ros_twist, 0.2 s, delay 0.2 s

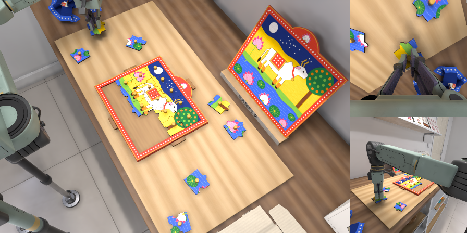R 580 400 891, 0 0 -100, -82 58 0, 9. Base. Camera 406 -505 1764, 24 41 -88, 87 -50 0

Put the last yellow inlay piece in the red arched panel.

twist: {linear: {x: -0.007, y: -0.273, z: 0.000}, angular: {x: 0.01, y: 0.00, z: 0.05}}
gripper: {position: 0.000}
cmd_vel: {linear: {x: 0.000, y: 0.000}, angular: {z: 0.00}}
